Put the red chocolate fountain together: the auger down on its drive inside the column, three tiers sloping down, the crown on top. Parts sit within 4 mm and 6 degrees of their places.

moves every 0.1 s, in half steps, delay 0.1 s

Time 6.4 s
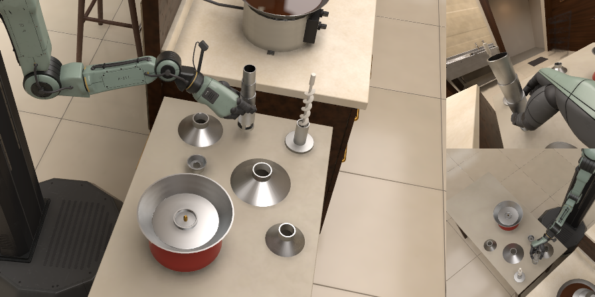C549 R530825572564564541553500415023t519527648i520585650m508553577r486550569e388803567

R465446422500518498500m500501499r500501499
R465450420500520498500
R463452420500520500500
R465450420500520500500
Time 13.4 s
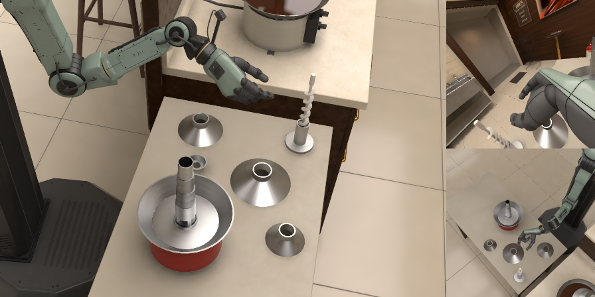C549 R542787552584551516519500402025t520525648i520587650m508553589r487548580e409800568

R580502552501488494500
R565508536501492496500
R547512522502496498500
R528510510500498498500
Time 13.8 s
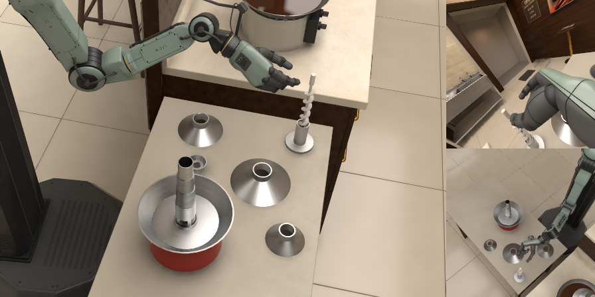C549 R559787563585548523526500403025t520525648i520587650m508553589r487548580e421797570

R510504503
R502502500
hold
hold
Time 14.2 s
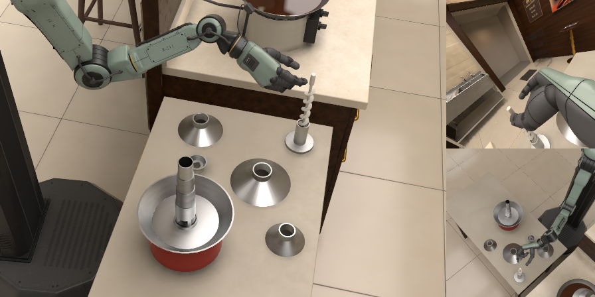C549 R563789565585547524527500404025t520525648i520587650m508553589r487548580e424796571

hold
R510506501t499503500i500497500
R519512504t499504500i500495500
R523514507t500504500
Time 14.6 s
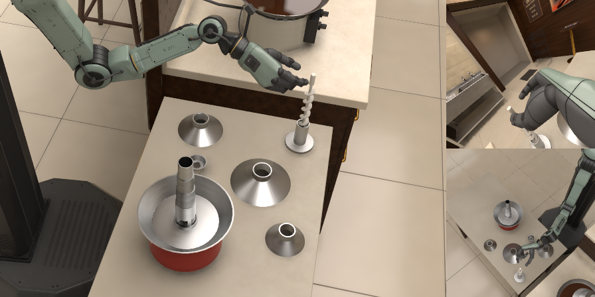C549 R565790565585547524527500404022t519527648i520584650m508553589r487548580e425795571

R525514507t500504500i500495500
R525512507t500503500i500495500
R521514505t500503500i501495500
R521514505t500503500i501495500
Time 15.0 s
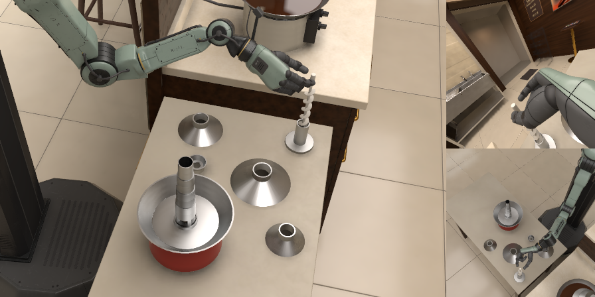C549 R570793567585547524527500404015t519531648i520579650m508553589r487548580e429793572

R519512506t500504500i501495500
R511506505t500504500i500495500
R502502502t500504500i500495500
Rt500504500i500495500
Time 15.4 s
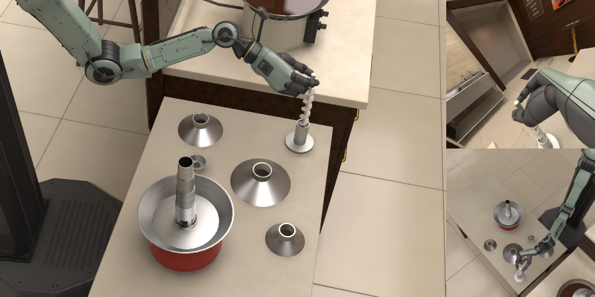C549 R573795568585547524527500404008t520535648i521573650m508553589r487548580e431792572

Rt500504500i501495500
Rt500504500i501495500
Rt500501500i500498500
Rt500503499i500496498r500500499
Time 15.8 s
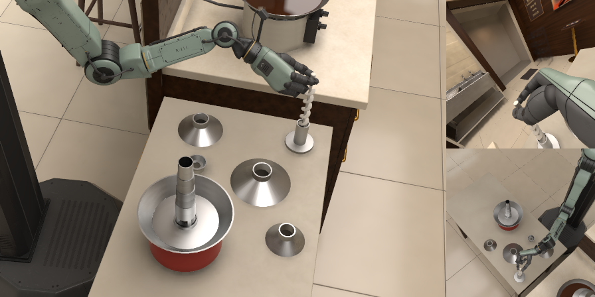C549 R573795568585547524527500404003t520539649i522569651m508553589r487548580e431792572

Rt500508498i501492497m500500497r500500497
Rt501511497i502489496m500500496r500500496
Rr500500496
Rt501511497i502489497m500500496r500500497
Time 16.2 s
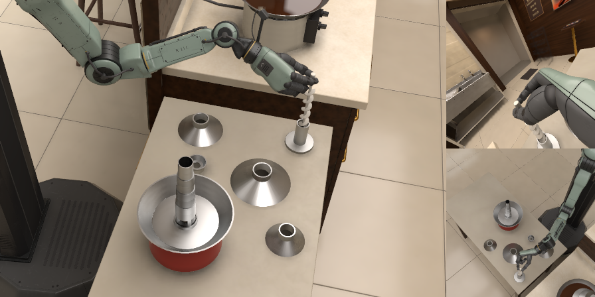C549 R573795568585547524527500404001t520540648i522568650m508553586r487548576e431792572

Rm500500496r500500497
R500496500m500500496r500500497
R500482500m500500496r500501497
R500464500m500500496r500501497
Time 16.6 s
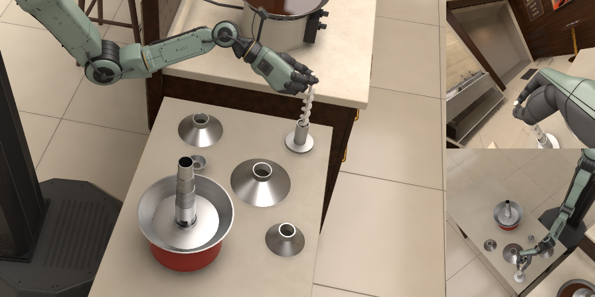C549 R573794568585547524527500404001t520540648i522567650m508553581r487549572e431792572

R500450500
R500440500m500501497r500501497
R500436500
R500434500
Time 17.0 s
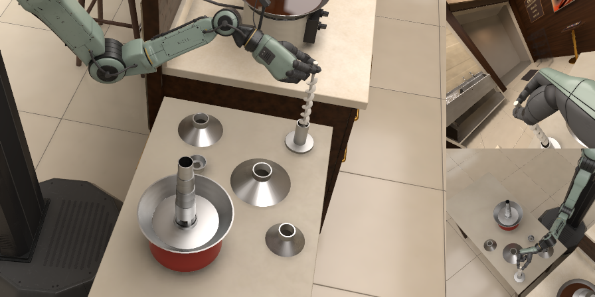C549 R572783568585547524527500404001t519540648i522567650m508554577r487550569e434791573

R500432500t502511497m500500499r500502499
R493430495
R476430475500498500500
R460432455
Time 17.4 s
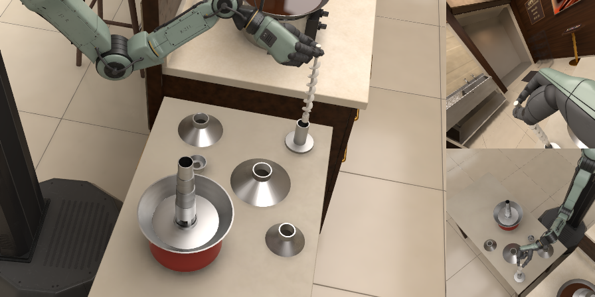C549 R571767567585547524527500404002t520540648i522567650m508554576r486552567e439788573

R448438440502498500500
R443444435500496500500
R441450433500496500500
R441450433
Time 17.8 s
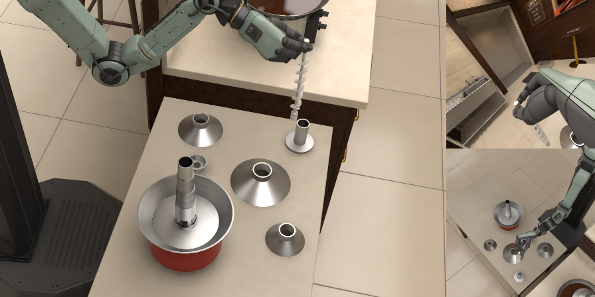C549 R558753552584547526530500404002t520540648i522567650m508554576r486552567e437790566

R441450433500498500500
R439452434500496500500
R438452432
R440450431500498500500
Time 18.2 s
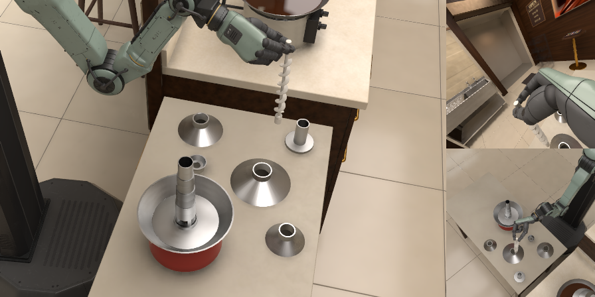C549 R544742537584547528531500405002t520540648i522567650m508554576r486552567e436789558

R441450433500498500500
R441452433500496500500
R440454431
R438452432500498500500
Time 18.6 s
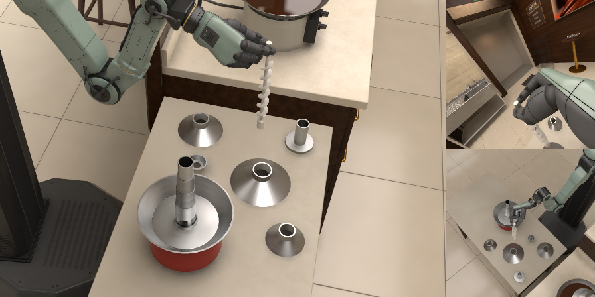C549 R533733524583547530533500406002t520540648i522567650m508554576r486552567e437788549

R438454432500496500500
R438454432
R438456432500498502500
R438458432500498502500
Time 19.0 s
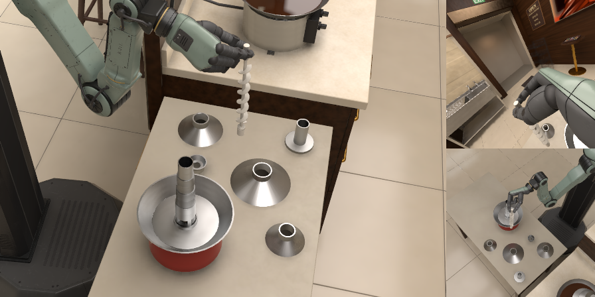C549 R519722509583547531535500406002t520540648i522567650m508554576r486552567e438783534

R436458430500496500500
R436458428
R436462428500498500500
R436468430500496500500
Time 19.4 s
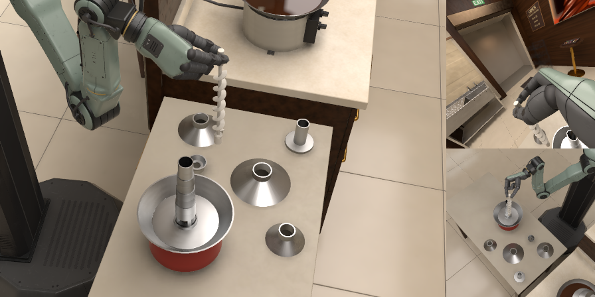C549 R503712491582547533537500407002t520540648i522567650m508554576r486552567e432774512

R441476435
R446484441500498500500t503511497
R460490455
R472496470
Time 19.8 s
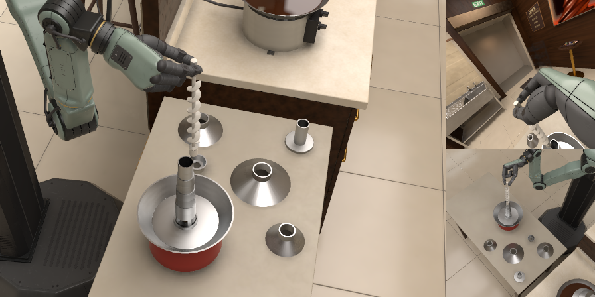C549 R491708478581547535539500408002t520540648i522567650m508554576r486552567e423770500

R486500484
R495500493
hold
hold
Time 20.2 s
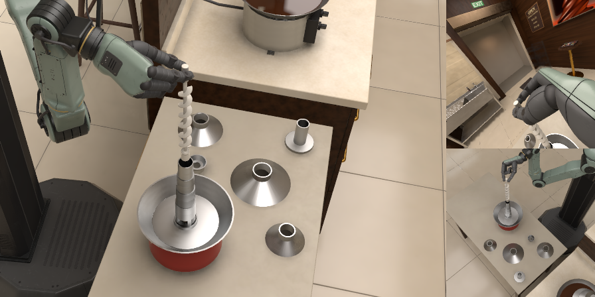C549 R489708476581547535539500408002t520540648i522567650m508554576r486552567e421770499

hold
R500506502
R500512502
R500516500
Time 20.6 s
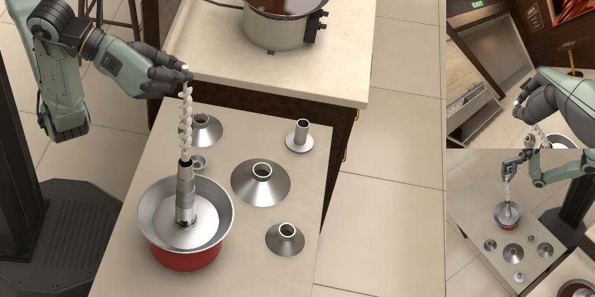C549 R489710476581547535539500408002t520540648i522567650m508554576r486552567e420771500

R500520500
R500518500
R500514500
R500510500
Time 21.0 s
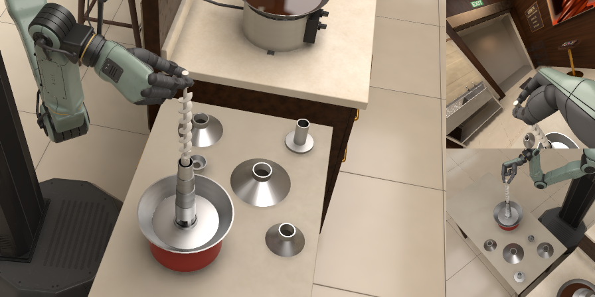C549 R489713476581547535539500408002t520540648i522567650m508554576r486552567e419773502

hold
hold
hold
R496508499
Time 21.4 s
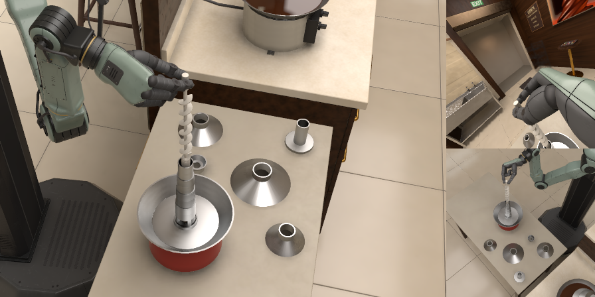C549 R489714476581547535539500408002t520540648i522567650m508554576r486552567e419774503

R494516497
R494520499
R496522501
R500524500
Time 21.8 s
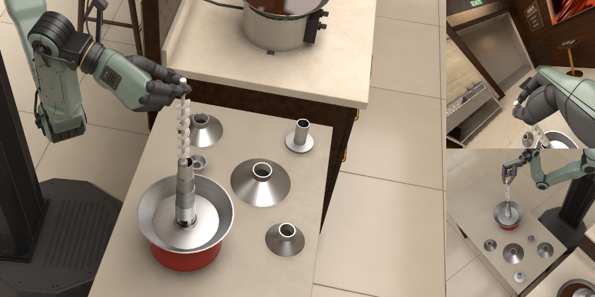C549 R488718475581547535539500408002t520540648i522567650m508554576r486552567e416777506

R502524500
R504526501
R506530503
R504540503
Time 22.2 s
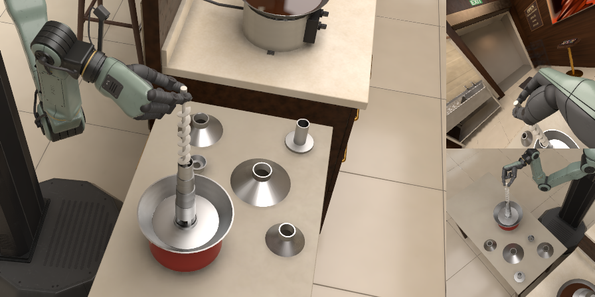C549 R489724475581547535539500408002t520540648i522567650m508554576r486552567e415780509

R502550502498502498500
R500560502498504498500
R500566502498506498500
R500568502498506498500
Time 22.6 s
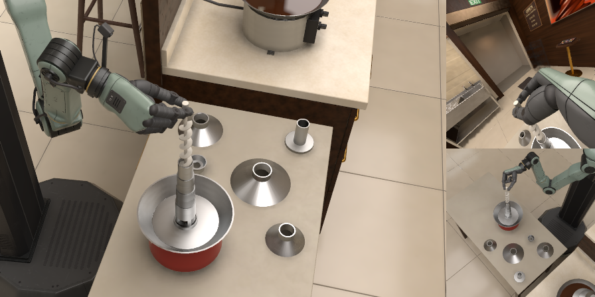C549 R489735475582547533537499407002t520540648i522567650m508554576r486552567e411788519

R500570500498504498500
R500570500498504498500
R500568500498504498500
R500566502498504498500
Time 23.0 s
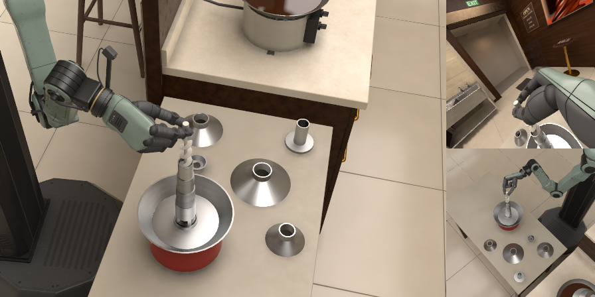C549 R490751475584546529534497406002t521540648i522567650m508554576r486552567e404795533

R500562502
R500552500500502498500
R500542500
R500530500
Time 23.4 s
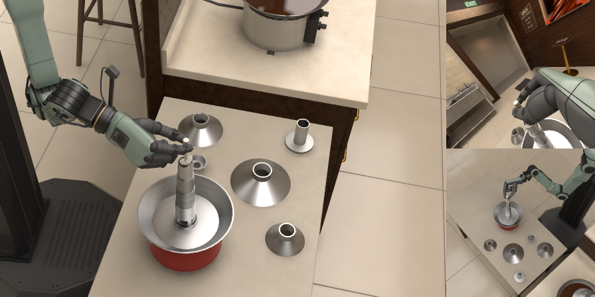C549 R490764475585545527533495406002t521540648i522567650m508554576r486552567e398800545

R500522500
R500518500
R500516500
R500510500
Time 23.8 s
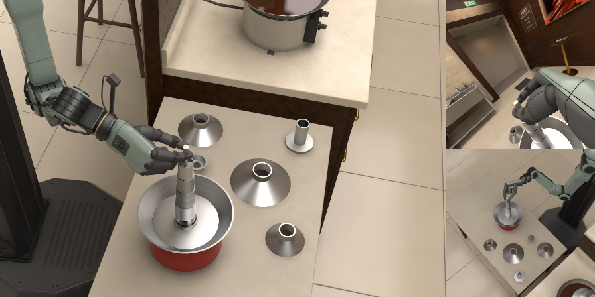C549 R490768475585545527533495406002t521540648i522567650m508554576r486552567e397800547

hold
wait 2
R500504500
R500510500
R500510500
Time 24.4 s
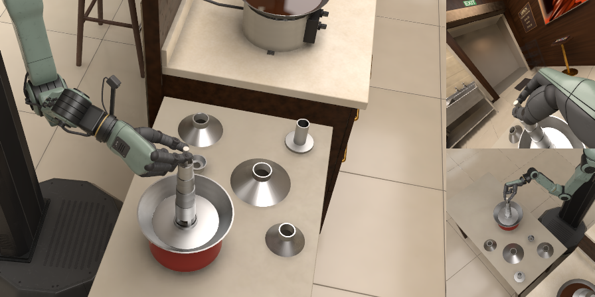C549 R490770475585545527533495406002t521540648i522567650m508554576r486552567e396801548

hold
R500502500
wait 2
R500502502t501508498i501492497
R500504502t500503499i500497499
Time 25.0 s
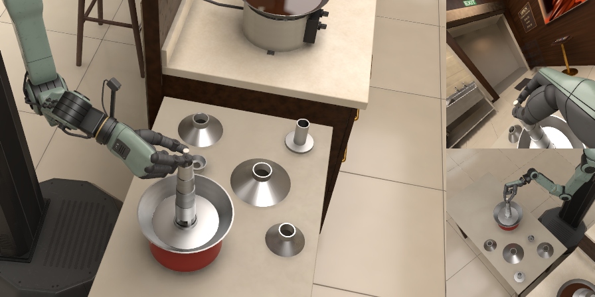C549 R490771475585545527533495406002t521540648i522567650m508554576r486552567e396801549

Rt500499500i500501500
hold
Rt500499500i500501500
Rt500499500i500501500
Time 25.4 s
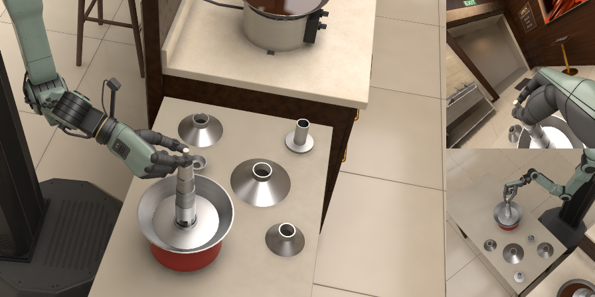C549 R490771476585545527533495406004t521538649i522569651m508554576r486552567e396801549

Rt500497500i500503500
R494496497t500498500i500502500
R479490493t499495500i499506500m500500502r500499503
R463484497t499493500i498510500m500497505r500499506
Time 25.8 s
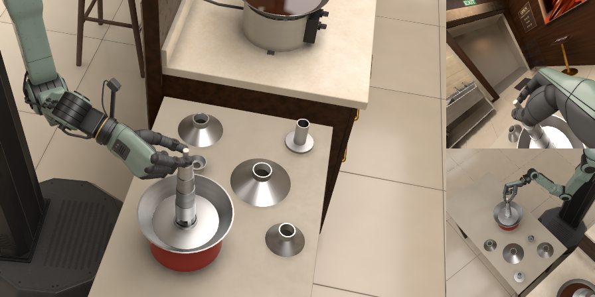C549 R489771475585545527533495406007t521536649i522571651m508554576r486552567e396801549

R447484513500502502500t499490500i498512499m500500506r500499506
R443490538501504504500t499489500i498512499m500500504r500499506
R451504567499506506500t499489500i499511500m500502506r500498505
R465522585499506508500t500489500i500511500r500498505
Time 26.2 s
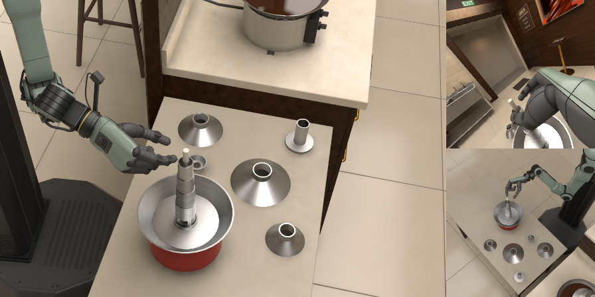C549 R479769478585546526531496405023t520526649i520584650m508553582r487551574e393802553

R488538590499504510500t500489500i500511500m500499506
R511550585499502510500t500489500i500511500
R534556572499502508500t500489500i500511500r500500501
R548558560499500508500t500490500i500509500
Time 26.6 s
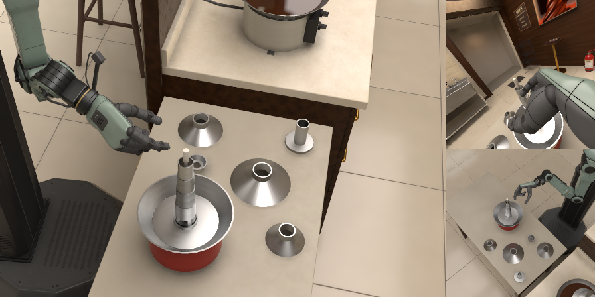C549 R475776497582552522527497404044t519512649i520598650m508552589r487549579e383802573

R557558551499500506500t500494500
R563558546499500506500t500498500
R567556546499500506500t500501500i500501500
R571556545501500506500t500502500
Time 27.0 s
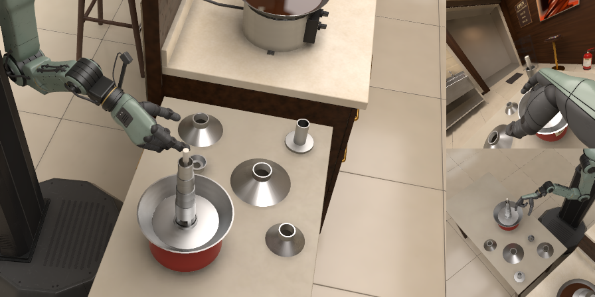C549 R487789509580557520527497404058t519503649i520607650m508552589r487549580e375801577

R570558543501500506500
R570558541501500504500
R570560539499500504500
R570564537499500506500
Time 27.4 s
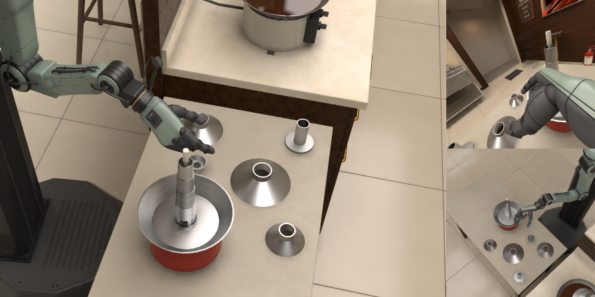C549 R503802519577560520527498404056t519504649i520607650m508552589r487549580e376802572

R567566533
R564570526501500504500
R561576518
R560578508500498502500
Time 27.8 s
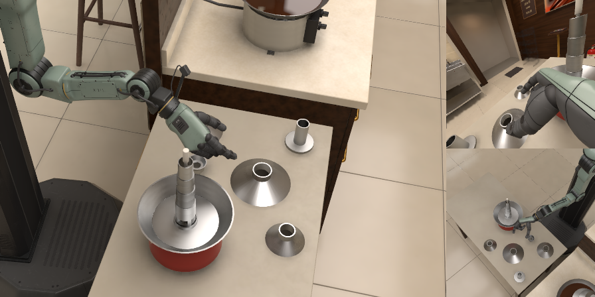C549 R519819527575564520527499404056t519504649i520607650m508552589r487549580e385803567

R554580499502498502500
R547574492502498502500
R537558491
R525540493
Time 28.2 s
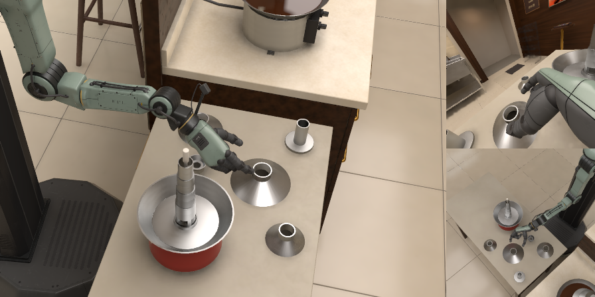C549 R531836527573564522529500404056t519504649i520607650m508552589r487549580e395802564

R511522494
R503508496
hold
hold
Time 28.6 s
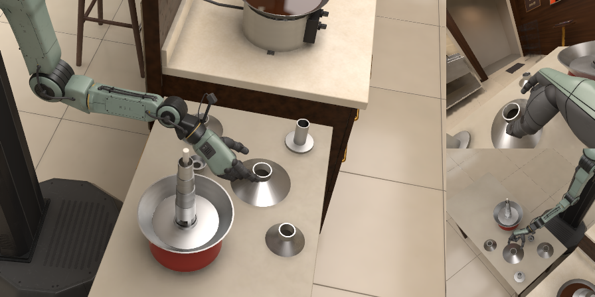C549 R533840526574564522529500404056t519504649i520607650m508552589r487549580e397802564

hold
R508510503t500502500i500498500
R517520504t500504500i500495500
R521524505500498500500t500504500
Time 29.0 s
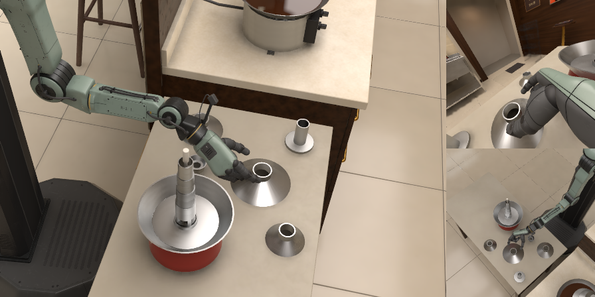C549 R534842527574564522529500404055t519505649i520606650m508552589r487549580e397802564

R521526505t500504500i500495500
R519526506t500504500i500495500
R519524508t500504500i500495500
R519522506t500504500i500495500
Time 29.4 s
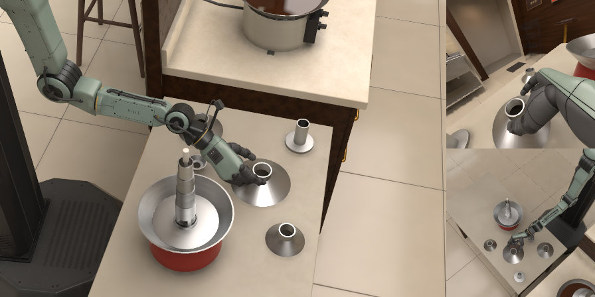C549 R539847528573564522529500404046t519510649i520599650m508552589r487549580e402801563

R515520504t500504500i500495500
R508510503t500504500i500495500
Rt500504500i500495500
Rt500504500i500495500
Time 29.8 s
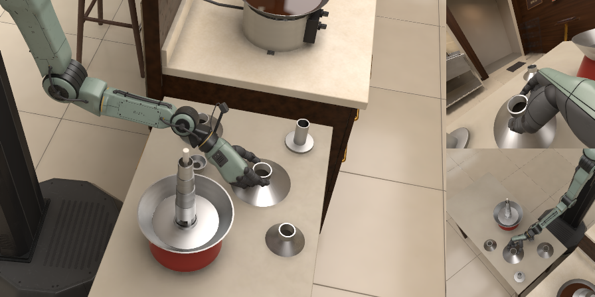C549 R542851529573564522529500404038t519515649i520593650m508552589r487549580e406801562

Rt500504500i500495500
Rt500504500i500501500
Rt500504500i500502500
Rt501506499i501492499m500500499r500500499
Rt501513498i502483497m500500497r500500496
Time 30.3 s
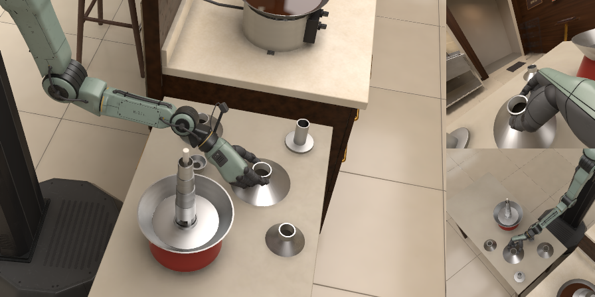C549 R542851529573564522529500404033t519520649i520592650m508552589r487549580e405801562

Rt502519497i503478496m500500496
Rt501520497i502480496m500500496r500500496
Rt501521496i502480496m500500496r500500497
Rt501522496m500500496r500500497
